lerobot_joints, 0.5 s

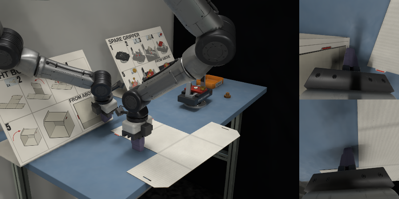R joints 26 41 -93 92 30 -54 11, 257 -226 12, 0 -1 -100, 89 -46 0, 0. L joints 24 -4 -73 55 -1 -63 40, 416 -61 31, 38 7 -92, -49 -83 -26, 0. Torso joints 614. Base. Camera -693 -475 584, 90 20 -38, 21 -98 0
{"right_j1.pos": 25.7, "right_j2.pos": 41.2, "right_j3.pos": -92.7, "right_j4.pos": 92.0, "right_j5.pos": 30.1, "right_j6.pos": -54.2, "right_j7.pos": 10.6, "right_grip.pos": 0, "left_j1.pos": 24.2, "left_j2.pos": -4.0, "left_j3.pos": -72.7, "left_j4.pos": 55.2, "left_j5.pos": -0.6, "left_j6.pos": -63.0, "left_j7.pos": 39.5, "left_grip.pos": 0, "t1.pos": 614.0, "forward.pos": 0.0, "left.pos": 0.0, "turn_left.pos": 0.0}

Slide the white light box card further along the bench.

{"right_j1.pos": 25.3, "right_j2.pos": 41.2, "right_j3.pos": -93.1, "right_j4.pos": 91.3, "right_j5.pos": 29.8, "right_j6.pos": -53.9, "right_j7.pos": 10.2, "right_grip.pos": 0, "left_j1.pos": 24.3, "left_j2.pos": -3.9, "left_j3.pos": -73.5, "left_j4.pos": 54.3, "left_j5.pos": -0.6, "left_j6.pos": -62.5, "left_j7.pos": 40.0, "left_grip.pos": 0, "t1.pos": 615.0, "forward.pos": 0.0, "left.pos": 0.0, "turn_left.pos": 0.0}
